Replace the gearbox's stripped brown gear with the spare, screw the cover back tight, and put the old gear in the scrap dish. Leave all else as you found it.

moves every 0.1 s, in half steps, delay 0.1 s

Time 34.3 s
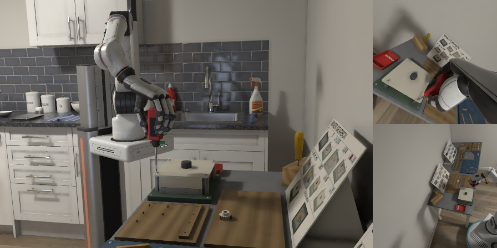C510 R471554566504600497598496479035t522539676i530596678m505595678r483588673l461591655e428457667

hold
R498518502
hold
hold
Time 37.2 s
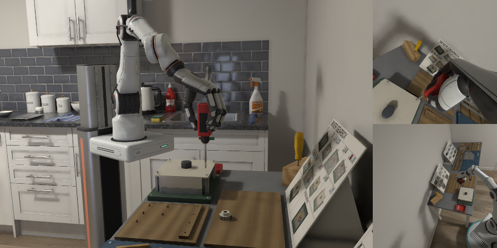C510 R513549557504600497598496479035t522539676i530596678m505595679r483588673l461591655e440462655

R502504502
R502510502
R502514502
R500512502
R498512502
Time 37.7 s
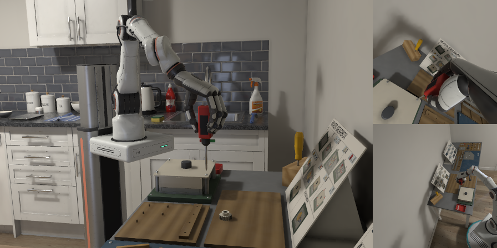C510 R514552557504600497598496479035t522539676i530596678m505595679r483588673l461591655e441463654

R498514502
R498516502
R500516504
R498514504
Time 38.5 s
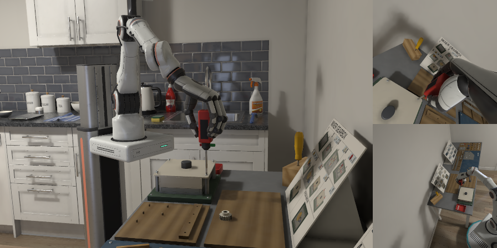C510 R514555557504600497598495479035t522539676i530596678m505595678r483588673l461591655e441463654

hold
R498516502
hold
R498518502
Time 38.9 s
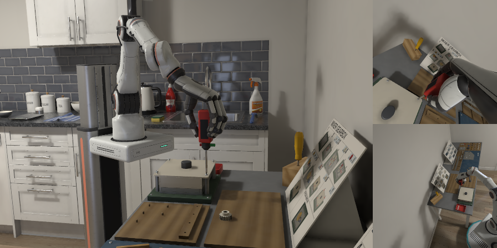C510 R514555557504600497598495479035t522539676i530596678m505595678r483588673l461591655e441463654

hold
hold
R498518502
hold
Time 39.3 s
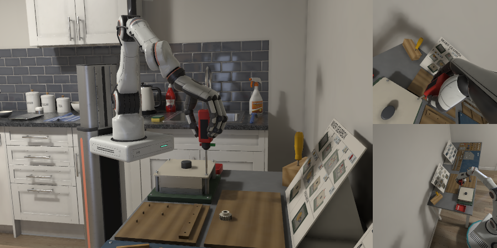C510 R514555557504600496598495479035t522539676i530596678m505595678r483588673l461591655e441463654

R498518502
hold
hold
R498518502
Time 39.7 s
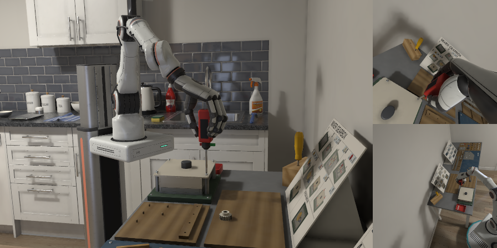C510 R514555557504600496598495479035t522539676i530596678m505595678r483588673l461591655e441463654

hold
hold
R498518504
hold
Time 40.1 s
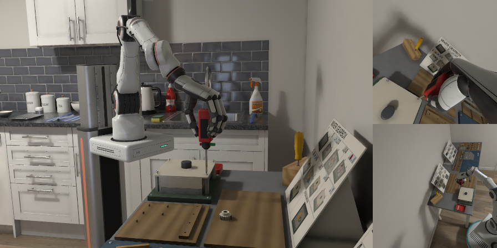C510 R514554557504600496598495479035t522539676i530596678m505595678r483588673l461591655e441463654

hold
hold
R498518502
hold
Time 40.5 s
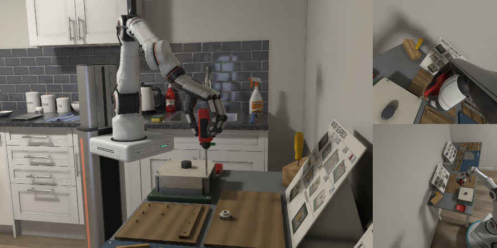C510 R514554557504600496598495479035t522539676i530596678m505595678r483588673l461591655e441463654

hold
hold
hold
R498520502
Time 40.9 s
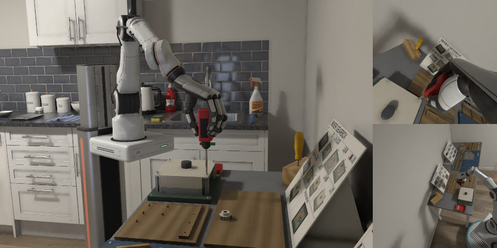C510 R514554557504600496598495479035t522539676i530596678m505595678r483588673l461591655e441463654

hold
hold
hold
hold
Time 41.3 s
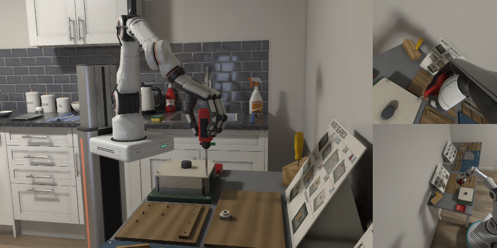C510 R514554557504600496598495479035t522539676i530596678m505595678r483588673l461591655e441463654

hold
R498516502
R498494502
R504472504
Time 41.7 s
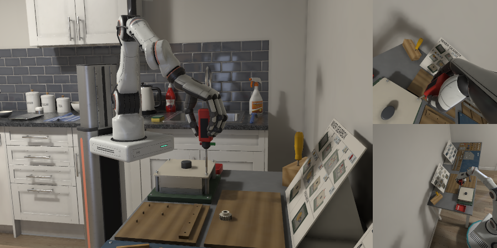C510 R514554557504600497598495479035t522539676i530596678m505595678r483588673l461591655e441463654

R528458521500504500500
R554458540500508500500
R574472555500512500500
R582484557498514500500
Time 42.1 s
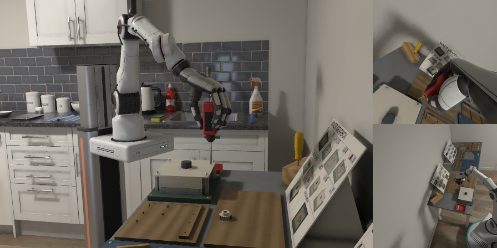C510 R520548561504600497597496476035t522539676i530596678m505595679r483588673l461591655e441461658

R586490560498514500500
R586490560498514500500
R586490560498514498500
R586490560498512498500
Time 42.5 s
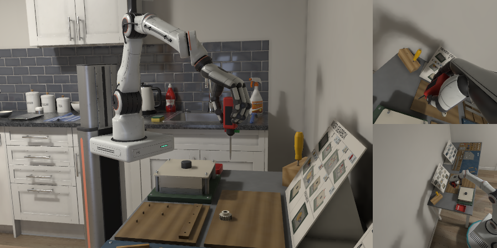C510 R538546574502600497594497466035t522539676i530596678m505595679r483588673l461591655e445460664

R584490558500512498500
R584490558500514498500
R584490558498514498500
R586492556498514498500
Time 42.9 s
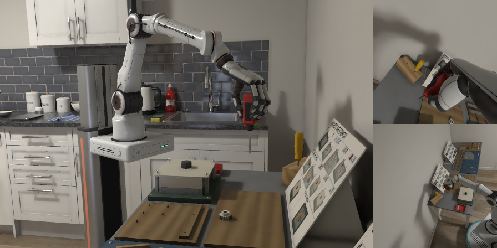C510 R557545586502600497590496456035t522539676i530596678m505595679r483588673l461591655e450460668

R589494550498512498500
R591500546500512498500
R592504540500512498500
R593508534498512498500
